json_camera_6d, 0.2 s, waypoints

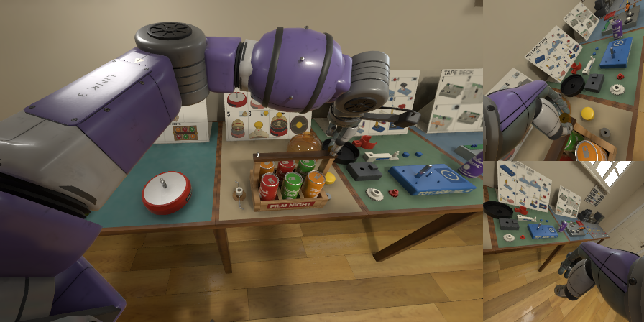R 498 161 143, 0 72 69, 75 -45 47, 22, tips 15 28 125, 23 65 125, 6 65 125, -10 40 66. L 259 -35 448, 0 72 70, -55 58 -60, 17, tips 17 -30 124, 24 -61 125, 6 -63 125, -10 -41 58. Base. Head 29 44. Camera 483, 0 -72 -69
{"right": {"position": [0.498, 0.161, 0.143], "rotation": [-0.656, -0.522, 0.545, 0.755, -0.455, 0.473], "gripper": 0.022, "thumb": [0.015, 0.028, 0.125], "index": [0.023, 0.065, 0.125], "middle": [0.006, 0.065, 0.125], "ring": [-0.010, 0.040, 0.066]}, "left": {"position": [0.259, -0.035, 0.448], "rotation": [0.836, 0.384, -0.392, -0.549, 0.581, -0.601], "gripper": 0.017, "thumb": [0.017, -0.030, 0.124], "index": [0.024, -0.061, 0.125], "middle": [0.006, -0.063, 0.125], "ring": [-0.010, -0.041, 0.058]}, "base": [0.000, 0.000, 0.000], "head": [0.507, 0.766]}

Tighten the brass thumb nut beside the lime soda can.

{"right": {"position": [0.498, 0.161, 0.143], "rotation": [-0.656, -0.521, 0.546, 0.755, -0.455, 0.472], "gripper": 0.022, "thumb": [0.015, 0.028, 0.125], "index": [0.023, 0.066, 0.126], "middle": [0.006, 0.065, 0.125], "ring": [-0.010, 0.040, 0.066]}, "left": {"position": [0.258, -0.035, 0.448], "rotation": [0.526, 0.589, -0.614, -0.851, 0.361, -0.382], "gripper": 0.003, "thumb": [0.015, -0.043, 0.120], "index": [0.023, -0.055, 0.123], "middle": [0.006, -0.055, 0.122], "ring": [-0.010, -0.042, 0.056]}, "base": [0.000, 0.000, 0.000], "head": [0.507, 0.766]}
